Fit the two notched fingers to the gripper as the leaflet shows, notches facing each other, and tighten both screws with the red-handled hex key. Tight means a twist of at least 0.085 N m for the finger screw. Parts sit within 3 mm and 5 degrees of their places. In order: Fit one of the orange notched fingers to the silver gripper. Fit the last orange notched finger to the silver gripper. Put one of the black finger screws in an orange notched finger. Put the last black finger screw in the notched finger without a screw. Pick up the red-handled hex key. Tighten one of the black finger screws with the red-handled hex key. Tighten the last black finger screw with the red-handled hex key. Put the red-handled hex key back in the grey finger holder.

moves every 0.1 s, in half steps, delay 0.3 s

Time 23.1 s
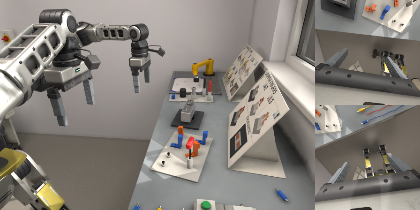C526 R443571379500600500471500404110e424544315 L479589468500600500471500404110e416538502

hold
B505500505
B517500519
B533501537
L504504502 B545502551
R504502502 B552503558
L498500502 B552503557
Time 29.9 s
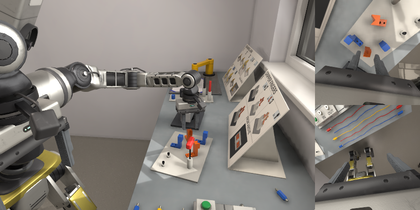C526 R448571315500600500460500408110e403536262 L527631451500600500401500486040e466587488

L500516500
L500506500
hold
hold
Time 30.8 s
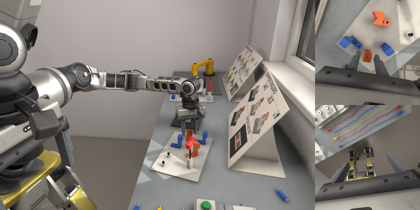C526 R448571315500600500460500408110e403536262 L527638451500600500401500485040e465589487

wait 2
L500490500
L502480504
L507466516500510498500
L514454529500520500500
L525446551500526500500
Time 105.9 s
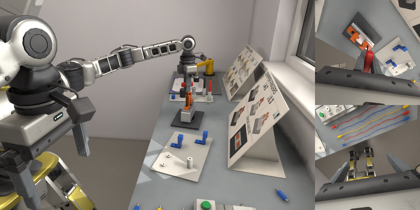C526 R455571321500600500469500405110e415536264 L529605493500600500510500401017e459564497

L500502500500606500500
L500502500500608500500e498496502
L500502500500608500500
L500502500500608500500
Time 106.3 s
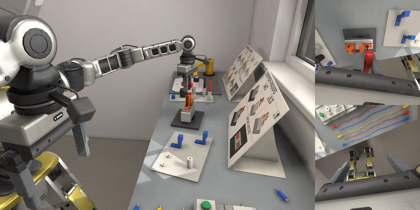C526 R455571321500600500469500405110e415536264 L529605493500600500434500424017e458564497

L500502500500608500500
L500502500500606500500
L500502500500606500500
L500502500500608500500
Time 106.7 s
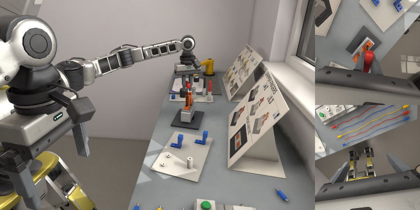C526 R455571321500600500469500405110e415536264 L529605493500600500401500486017e458564497

L500502500500600500500
L500502500500562500500
L500502500500522500500
hold
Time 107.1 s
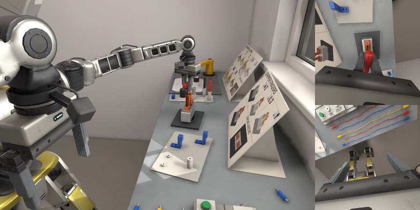C526 R455571321500600500469500405110e415536264 L529605493500600500429500570017e458564497

hold
L500494500500484500500
L500490500500462500500
L500490500500430500500
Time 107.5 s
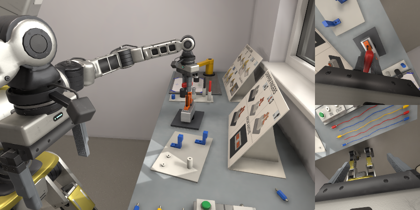C526 R455571321500600500469500405110e415536264 L529605493500600500451500587017e458564497

L500496500500404500500
L500500500500394500500
L500500500500392500500
L500500500500390500500
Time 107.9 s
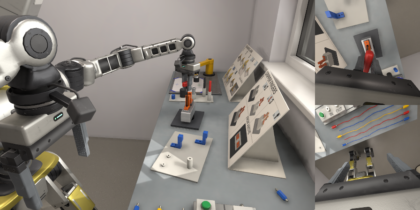C526 R455571321500600500469500405110e415536264 L529604493500600500435500576017e458564497

L500500500500390500500
L500500500500390500500
L500500500500390500500
L500500500500390500500
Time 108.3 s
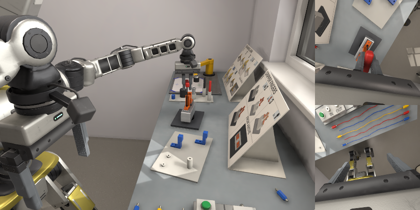C526 R455571321500600500469500405110e415536264 L529604493500600500400500495017e459565497

L500498500498390500500e500496502
L500500500498390500500
L500500500500390500500
L500500500500390500500
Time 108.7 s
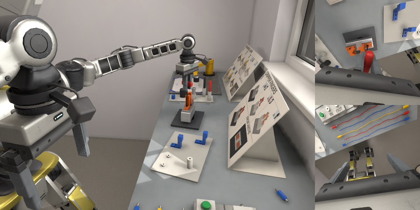C526 R455571321500600500469500405110e415536264 L529604493500600500437500422017e459565496

L500498500500392500500
L500500500500392500500
L500500500500390500500
L500500500500390500500
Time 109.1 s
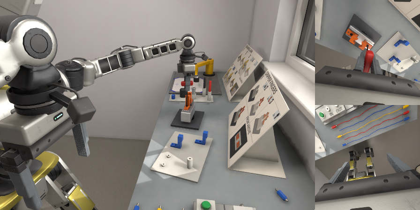C526 R455571321500600500469500405110e415535264 L529604493500600500516500401017e459565497

L500500500500390500500e500496502
L500500500500390500500
L500498500500390500500
L500500500500390500500
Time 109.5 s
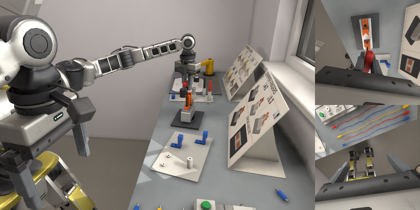C526 R455571321500600500469500405110e415535264 L529604493500600500583500445017e459565496

L500500500500390500500
L500500500500390500500
L500500500500396500500
L500506500500420500500
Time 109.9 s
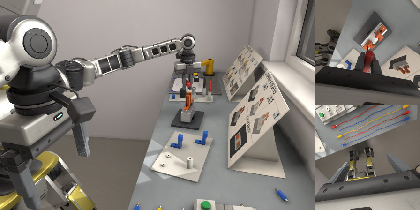C526 R455571321500600500469500405110e415535264 L529604493500600500597500525017e459565496

L500512500500456500500
L500508500500520500500
L500502500500578500500e498494502
L500502500500604500500
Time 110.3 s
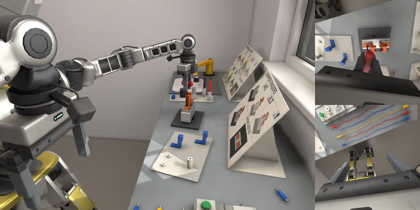C526 R455571321500600500469500405110e415535264 L529604493500600500555500584017e459566496

L500502500500608500500
L500502500500608500500
L500502500500608500500
L500502500500606500500
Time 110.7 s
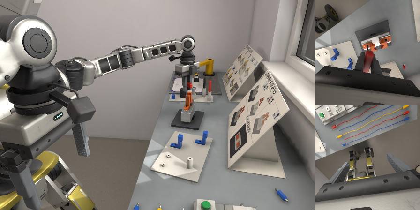C526 R455571321500600500469500405110e415535264 L529605493500600500579500562017e459565497

L500502500500606500500
L500502500500608500500
L500502500500608500500
L500502500500608500500
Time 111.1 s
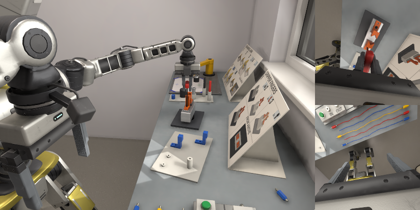C526 R455571321500600500469500405110e415535264 L529605493500600500599500485017e459565497

L500502500500606500500
L500502500500606500500
Re500500502 L500502500502608500500e500494500
L500502500502608500500
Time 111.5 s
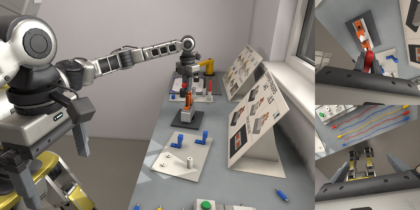C526 R455571321500600500469500405110e415535264 L529605493500600500548500412017e458565497

L500502500500608502500
L500502500500606502500
L500502500500606500500
L500502500500608500500
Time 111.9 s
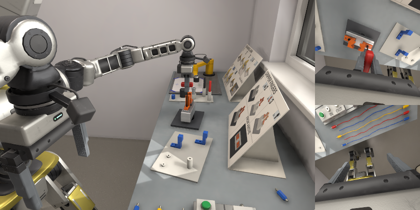C526 R455571321500600500469500405110e415535264 L529605493500600500469500405017e458565497

L500502500500608500500
L500502500500608500500
L500502500500608500500
L500502500500606500500
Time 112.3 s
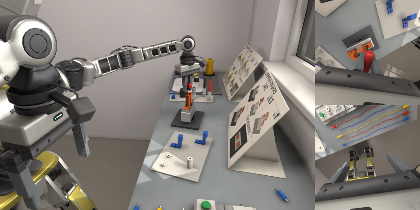C526 R455571321500600500469500405110e415535264 L529605493500600500410500457017e459565497

L500502500500606500500
Re498500500 L500502500500608500500e500494500
L500502500500600500500
L500502500500562500500
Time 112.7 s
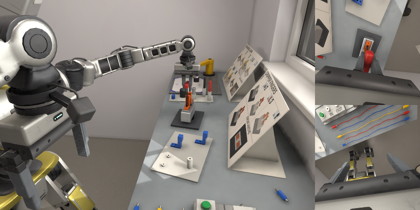C526 R455571321500600500469500405110e415535264 L529605493500600500404500527017e458565497

L500502500500522500500
hold
hold
L500494500500484500500
